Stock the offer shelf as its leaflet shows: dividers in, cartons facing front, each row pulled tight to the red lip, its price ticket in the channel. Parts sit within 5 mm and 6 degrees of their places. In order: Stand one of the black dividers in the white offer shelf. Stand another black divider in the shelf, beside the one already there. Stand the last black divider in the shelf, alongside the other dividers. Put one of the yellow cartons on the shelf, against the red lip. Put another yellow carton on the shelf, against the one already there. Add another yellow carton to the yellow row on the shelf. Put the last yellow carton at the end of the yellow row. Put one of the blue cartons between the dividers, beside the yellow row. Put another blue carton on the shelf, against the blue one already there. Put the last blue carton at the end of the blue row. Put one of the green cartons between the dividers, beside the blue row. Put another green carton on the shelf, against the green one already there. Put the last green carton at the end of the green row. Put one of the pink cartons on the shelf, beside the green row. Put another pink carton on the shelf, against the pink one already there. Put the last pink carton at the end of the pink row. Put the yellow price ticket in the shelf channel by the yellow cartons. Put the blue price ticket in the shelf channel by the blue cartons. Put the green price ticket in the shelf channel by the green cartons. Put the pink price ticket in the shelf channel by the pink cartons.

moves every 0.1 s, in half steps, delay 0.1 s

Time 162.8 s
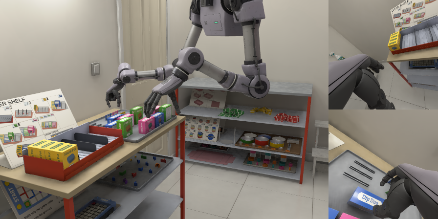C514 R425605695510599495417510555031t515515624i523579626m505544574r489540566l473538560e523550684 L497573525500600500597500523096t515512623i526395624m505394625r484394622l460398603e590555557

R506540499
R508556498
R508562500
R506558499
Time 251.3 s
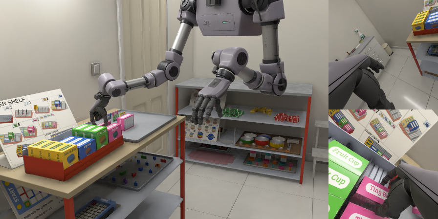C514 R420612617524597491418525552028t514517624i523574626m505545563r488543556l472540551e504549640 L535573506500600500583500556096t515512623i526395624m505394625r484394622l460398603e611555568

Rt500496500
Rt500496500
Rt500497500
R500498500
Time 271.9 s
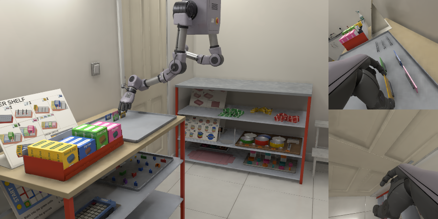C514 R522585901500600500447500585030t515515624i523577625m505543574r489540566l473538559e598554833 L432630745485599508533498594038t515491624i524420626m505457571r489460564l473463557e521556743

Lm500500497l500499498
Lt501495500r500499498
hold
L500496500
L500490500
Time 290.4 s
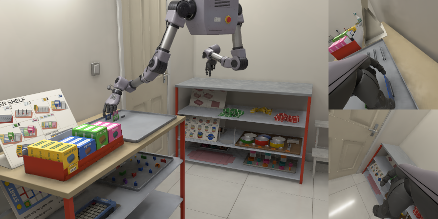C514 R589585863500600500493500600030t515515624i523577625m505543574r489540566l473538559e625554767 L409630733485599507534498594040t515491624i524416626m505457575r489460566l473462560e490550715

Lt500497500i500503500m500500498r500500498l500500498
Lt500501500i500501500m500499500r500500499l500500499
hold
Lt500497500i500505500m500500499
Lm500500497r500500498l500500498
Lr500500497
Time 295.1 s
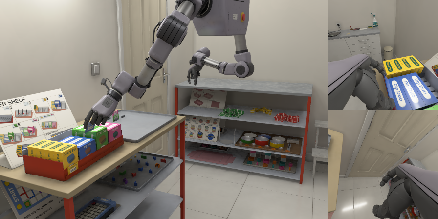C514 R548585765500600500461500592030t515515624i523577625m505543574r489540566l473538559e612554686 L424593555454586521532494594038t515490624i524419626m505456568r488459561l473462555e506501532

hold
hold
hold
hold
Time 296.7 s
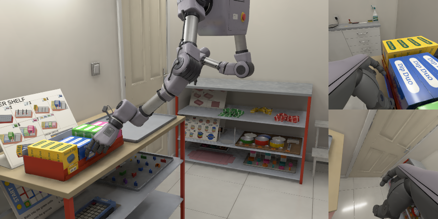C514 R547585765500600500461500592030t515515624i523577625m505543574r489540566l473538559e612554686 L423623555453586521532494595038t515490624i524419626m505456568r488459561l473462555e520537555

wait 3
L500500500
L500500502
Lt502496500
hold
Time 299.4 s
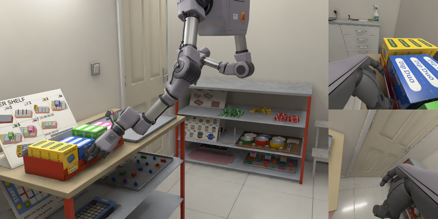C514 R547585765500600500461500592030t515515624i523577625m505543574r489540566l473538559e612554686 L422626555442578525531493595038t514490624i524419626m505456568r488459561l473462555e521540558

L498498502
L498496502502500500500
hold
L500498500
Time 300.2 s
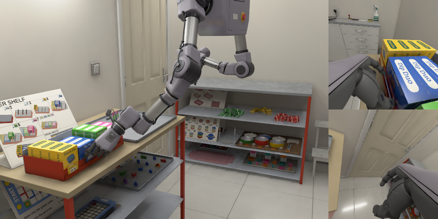C514 R547585765500600500461500592030t515515624i523577625m505543574r489540566l473538559e612554686 L422624555441577525531493595038t516490625i524419626m505456568r488459561l473462555e522538556

hold
hold
L500500500t500496500
hold
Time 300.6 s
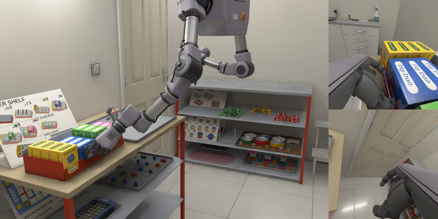C514 R547585765500600500461500592030t515515624i523577625m505543574r489540566l473538559e612554686 L422623555441577525531493595038t516490625i524419626m505456568r488459561l473462555e522538555

L500502498
L499508496500502498500
L497512496
L498514498
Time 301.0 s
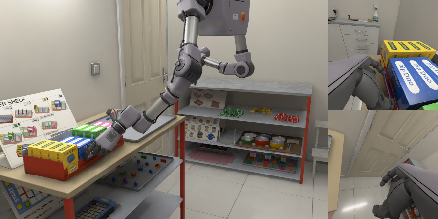C514 R547585765500600500461500592030t515515624i523577625m505543574r489540566l473538559e612554686 L422624555442577526532492594038t515490625i524419626m505456568r488459561l473462555e522538556

L498514500
L500512502500500498500
L500508502
L500504500
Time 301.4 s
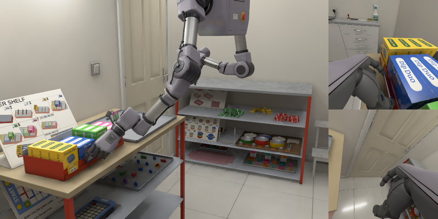C514 R547585765500600500461500592030t515515624i523577625m505543574r489540566l473538559e612554686 L422627555442578526532492594038t515490625i524419626m505456568r488459561l473462555e521540558

hold
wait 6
Lt500498500i500502500
Lt500499500i500501500
Lt500501500i500499500
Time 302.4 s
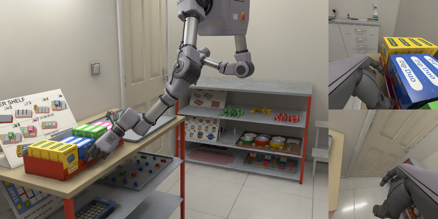C514 R547585765500600500461500592030t515515624i523577625m505543574r489540566l473538559e612554686 L422627555443578526532492594039t515491625i524419626m505456568r488459561l473462555e521540558

Lt500501500
Lt500501500i500499500
Lt500502500i500498500
Lt500504500i500496500
Li500496500m500500501r500500501l500500501
Lt500502500i500496500m500500503r500501503l500501502
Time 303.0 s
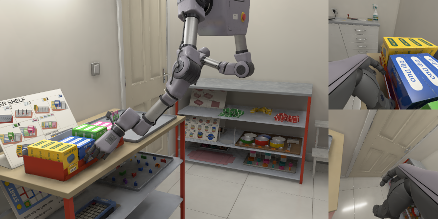C514 R547585765500600500461500592030t515515624i523577625m505543574r489540566l473538559e612554686 L422627555443578526532492594045t515495625i524415626m505456568r488459561l473462555e521540558

Lm500500505r500501504l500501503
L504502497496500493500t500499500l500501503
L507500496490500480500m500500503r500500502l500500502
L509498492487500476500
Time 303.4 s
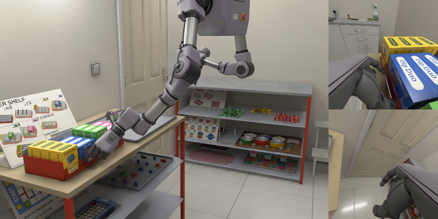C514 R548585765500600500461500592030t515515624i523577625m505543574r489540566l473538559e612554686 L422627554446580524532493595046t515495625i524412626m505456573r489460565l473463559e521540558

L507500486493500485500m500500501r500500501
L500502480m500500501
L490502480
L481502488
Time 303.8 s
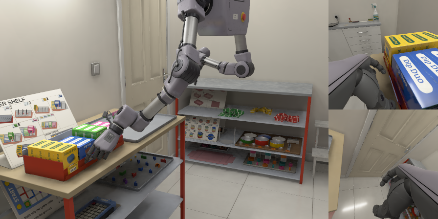C514 R548585765500600500461500592030t515515624i523577625m505543574r489540566l473538559e612554686 L423628551453586521531494595046t515495625i524412626m505456574r489460566l473462559e520539557

L483502495
L488502500
L492500502
L494500501
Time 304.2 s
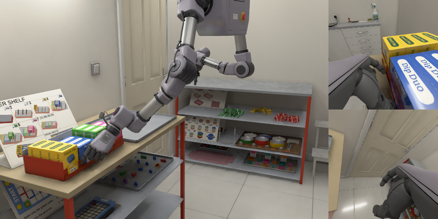C514 R547585765500600500461500592030t515515624i523577625m505543574r489540566l473538559e612554686 L420628550453586521531494595045t515495625i524412626m505456574r489460566l473462559e517539559

hold
hold
hold
L504498499
L509494496
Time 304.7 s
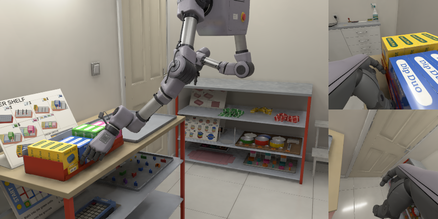C514 R547585765500600500461500592030t515515624i523577625m505543574r489540566l473538559e612554686 L420628550453586521531494595045t515495625i524412626m505456574r489460566l473462559e517539559

L517490492
L519484492t500502500i500498500
L515472493
L505456497
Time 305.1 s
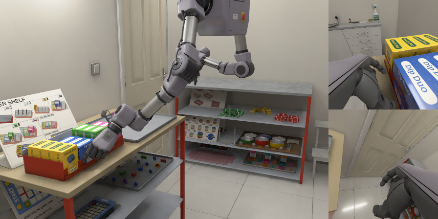C514 R548585765500600500461500592030t515515624i523577625m505543574r489540566l473538559e612554686 L423625549453586520531494595047t515495625i524411626m505456574r489460566l473462559e519537555

L498434500500500498500
L498418509499496496500
L496414529495488487500
L495424552491480475500
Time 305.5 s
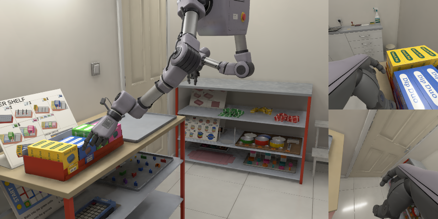C514 R547585765500600500461500592030t515515624i523577625m505543574r489540566l473538559e612554686 L423610550454587519529495596048t515496625i524411626m505456574r489460566l473462559e519527544

L491442575489472466500
L491462584489468459500
L492478577492472463500
L493488557494480473500
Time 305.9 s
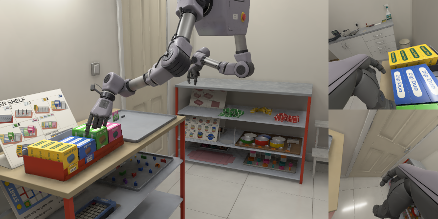C514 R547585765500600500461500592030t515515624i523577625m505543574r489540566l473538559e612554685 L422600564474597505508497600048t515496625i524411626m505456574r489460566l473462559e510530549

L498496529497488484500
hold
hold
hold
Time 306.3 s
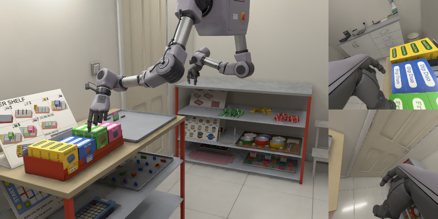C514 R547585765500600500461500592030t515515624i523577625m505543574r489540566l473538559e612554686 L422599569484599502501498600048t515496625i524411626m505456574r489460566l473462559e505538561

hold
hold
L498498500
L498498502
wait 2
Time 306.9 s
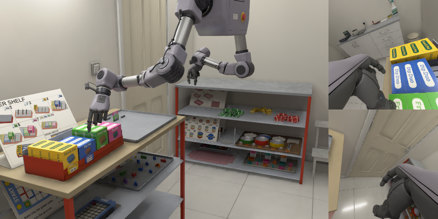C514 R547585765500600500461500592030t515515624i523577625m505543574r489540566l473538559e612554686 L422599569483599502501498600048t515496625i524411626m505456574r489460566l473462559e505538561

hold
B501499500
B503496498
B508489494
B513481489
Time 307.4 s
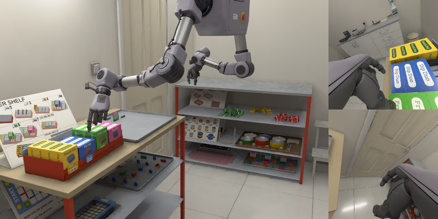C514 R548585766500600500461500592030t515515624i523577625m505543574r489540566l473538559e612554686 L422598570483599502501498600048t515496625i524411626m505456574r489460566l473462559e504538562

B519472484
B524466480
B528460477
B532453473
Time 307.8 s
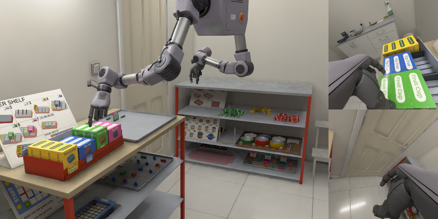C514 R553585780500600500465500594030t515515624i523577625m505543574r489540566l473538559e614554697 L419599590484599503505498600048t515496625i524411626m505456574r489460566l473462559e501538578

B535449471
B537446469
B539443468
B539443468
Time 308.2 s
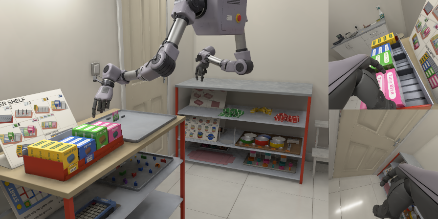C514 R568585811500600500474500597030t515515624i523577625m505543574r489540566l473538559e622554725 L416598635484599504515498599048t515496625i524411626m505456574r489460566l473462559e497538619

B540441467
B539443467
B537446469
B535449470
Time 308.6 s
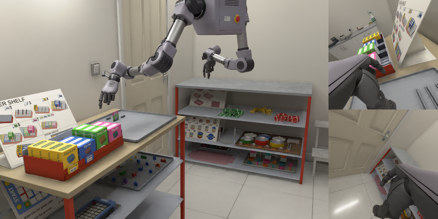C514 R586585840500600500484500599030t515515624i523577625m505543574r489540566l473538559e631554750 L418599679484599506524498597048t515496625i524411626m505456574r489460566l473462559e496538656

B532453473
B529459477
B525465480
B519473484
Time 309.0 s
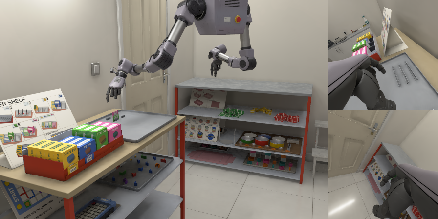C514 R602585862500600500491500600030t515515624i523577625m505543574r489540566l473538559e640554767 L422599715485599507531498595048t515496625i524411626m505456574r489460566l473462559e498538684

B514480488
B509487493
hold
hold
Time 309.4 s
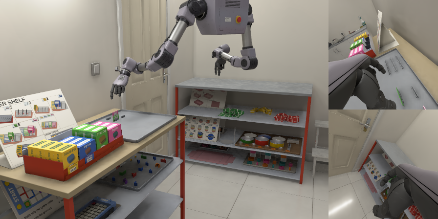C514 R609585870500600500494500600030t515515624i523577625m505543574r489540566l473538559e643554773 L424599728485599507534498594048t515496625i524411626m505456574r489460566l473462559e499538692

hold
hold
hold
hold
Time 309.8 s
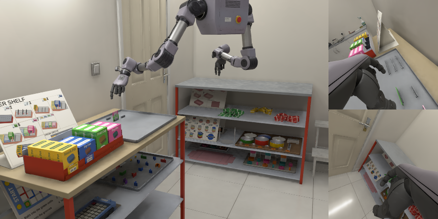C514 R609585870500600500494500600030t515515624i523577625m505543574r489540566l473538559e642554773 L424599728485599507534498594048t515496625i524411626m505456574r489460566l473462559e499538692

L500504500
L498524498
L498550498
L495580497
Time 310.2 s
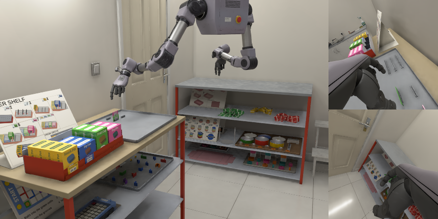C514 R609585870500600500494500600030t515515624i523577625m505543574r489540566l473538559e642554773 L424602728485599507534498594048t515496625i524411626m505456574r489460566l473462559e501540695

L495598495500498498500
L495586497
L495564497
L498534498
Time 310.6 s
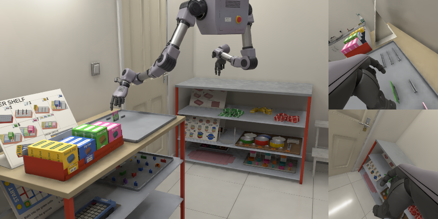C514 R609585870500600500495500600030t515515624i523577625m505543574r489540566l473538559e642554773 L423620727487599507534498594048t515496625i524411626m505456574r489460566l473462559e504546706

hold
hold
L500500498
L500502498
L499514496
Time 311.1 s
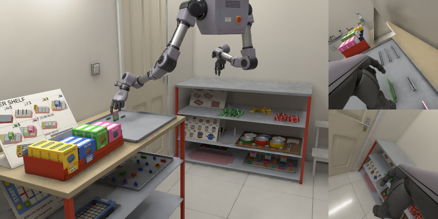C514 R609585870500600500495500600030t515515624i523577625m505543574r489540566l473538559e643554773 L423623727486599507534498594048t515496625i524411626m505456574r489460566l473462559e504546707

L499528496498500502500
L500534498
L500530500
L500518500
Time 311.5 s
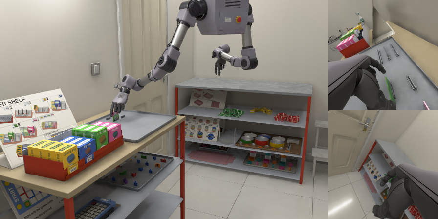C514 R609585870500600500495500600030t515515624i523577625m505543574r489540566l473538559e642554773 L423628726485599506534499594048t515496625i524411626m505456574r489460566l473462559e504548712

hold
hold
hold
Lt500496500i500503500
Li499506500
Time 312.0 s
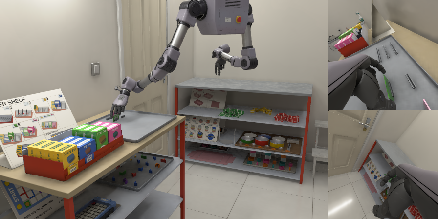C514 R609585870500600500495500600030t515515624i523577625m505543574r489540566l473538559e642554773 L423630726485599506534499594048t515496625i524411626m505456574r489460566l473462559e504548712

Li500503500
Lt500497500i500503500
Lt500497500i500503500
hold
Lt500497500
Lt500499500i500502500m500500499
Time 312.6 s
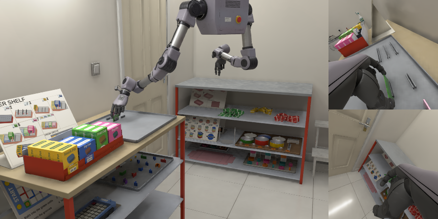C514 R609585870500600500494500600030t515515624i523577625m505543574r489540566l473538559e643554773 L423630726485599506534499594039t515490625i524417626m505456574r489460566l473462559e504548712

Lt500498500i500503500m500500497r500500498l500500498
Lt500498500i500504500r500500497
Lt500497500m500500497l500500497
Lt500496500i500504499m500500497r500500497
Lr500499498l500499498
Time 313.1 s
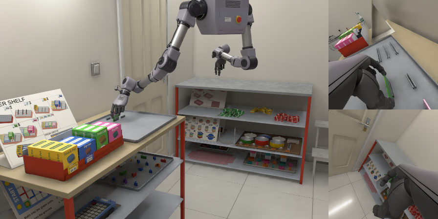C514 R609585870500600500494500600030t515515624i523577625m505543574r489540566l473538559e643554773 L423630726485599506534499594038t515490625i524419626m505456570r489460563l473462556e504548712

Lm500500498r500499498
Lt501495500
hold
L500500498
L499500496
hold
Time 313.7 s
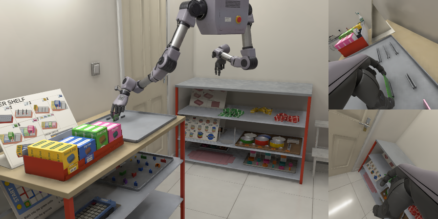C514 R609585870500600500494500600030t515515624i523577625m505543574r489540566l473538559e643554773 L423630726485599506534499594038t515490625i524419625m505456568r488459561l473461555e504548712

hold
hold
L500496500
L500490500
L500480500
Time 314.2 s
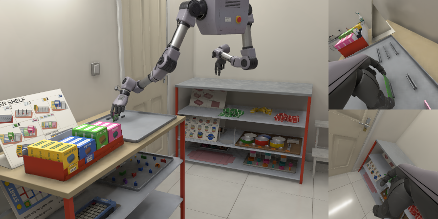C514 R609585870500600500494500600030t515515624i523577625m505543574r489540566l473538559e643554773 L422630726485599506534499594038t515490625i524418625m505456568r488459561l473461555e504548712

L500472498502502502500
L498460490503506505500
L496450478507512513500
L491428465512520520500
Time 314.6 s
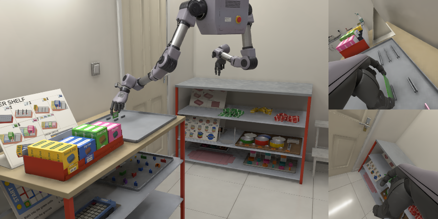C514 R609585870500600500494500600030t515515624i523577625m505543574r489540566l473538559e643554773 L422622725482598508536499593038t515490625i524418625m505456568r488459561l473461555e505545701

L488408453517526525500
L485402450519528525500
L486402454519528525500
L491422467518524519500
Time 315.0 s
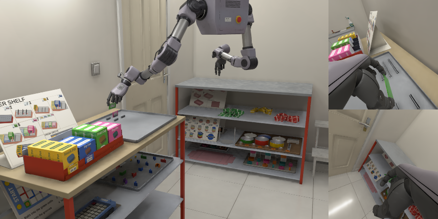C514 R609585870500600500494500600030t515515624i523577625m505543574r489540566l473538559e643554773 L420606717469593522551497586038t515490625i524418625m505456568r488459561l473461555e503529677

L496444478515518511500
L498472490509510504500
hold
hold
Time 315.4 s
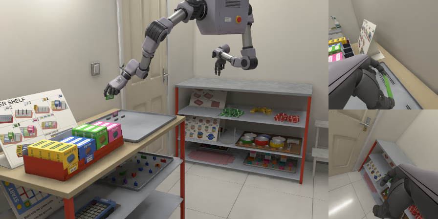C514 R609585870500600500494500600030t515515624i523577625m505543574r489540566l473538559e643554773 L418593712464587535562495578038t515490625i524418625m505456568r488459561l473461555e490501664

hold
B499501501
B496505504
B489512511
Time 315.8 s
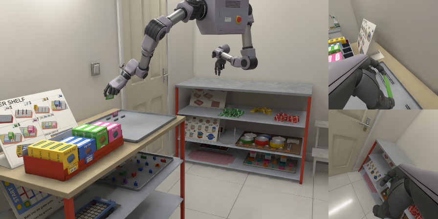C514 R608585870500600500494500600030t515515624i523577625m505543574r489540566l473538559e642554772 L418593712464586535562494578038t515490625i524418625m505456568r488459561l473461555e489500663

B480521519
B472529526
B465535532
B459541538
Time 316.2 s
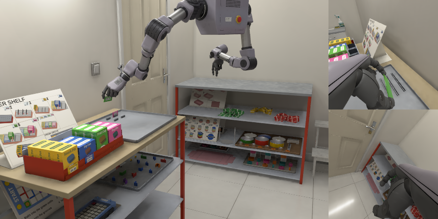C514 R598585858500600500488500599030t515515624i523577625m505543574r489540566l473538559e637554761 L418593688462586533557494582038t515490625i524418625m505456568r488459561l473461555e492500641

B455544541
L500500500 B453547543
B451548545
B453546544
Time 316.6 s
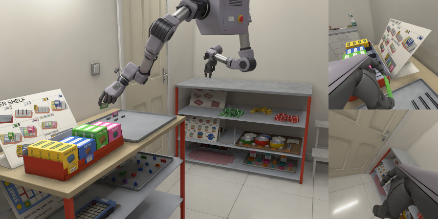C514 R580585831500600500476500597030t515515624i523577625m505543574r489540566l473538559e631554739 L422593641458587528547494588038t515490625i524418625m505456568r488459561l473461555e502500602

B455544541
B460540537
B465535532
B472528526
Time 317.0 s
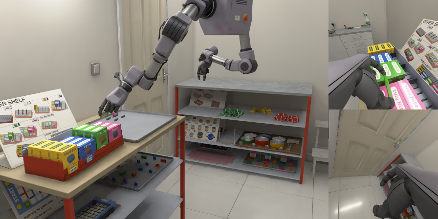C514 R566585803500600500465500594030t515515624i523577625m505543574r489540566l473538559e627554719 L432593595455586523536494593038t515490625i524418625m505456568r488459561l473461555e515500568

B480520519
B488512512
hold
hold
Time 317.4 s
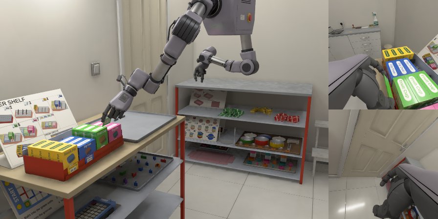C514 R562585791500600500460500592030t515515624i523577625m505543574r489540566l473538559e627554712 L438593577454586521531494595038t515490625i524418625m505456568r488459561l473461555e521500557

hold
hold
hold
hold
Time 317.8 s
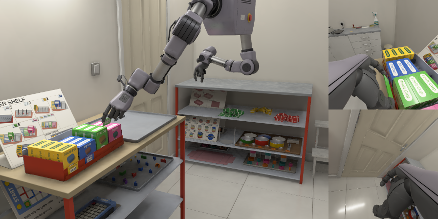C514 R562585792500600500460500592030t515515624i523577625m505543574r489540566l473538559e627554713 L437593578454586521532494595038t515490625i524418625m505456568r488459561l473461555e521500558

L498520498
L498542498500500502500
L500572502
L496588503501500504500
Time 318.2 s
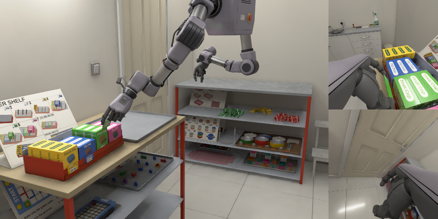C514 R562585792500600500460500592030t515515624i523577625m505543574r489540566l473538559e627554712 L437599578454586521532494595038t515490625i524418625m505456568r488459561l473461555e530515563

L495596505501498504500
L495592505
L489574506
L483550508
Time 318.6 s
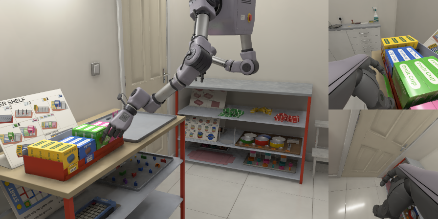C514 R562585792500600500460500592030t515515624i523577625m505543574r489540566l473538559e627554712 L436618578452585521531494595038t515490625i524418625m505456568r488459561l473461555e534535579

L487522505
hold
hold
L502500500
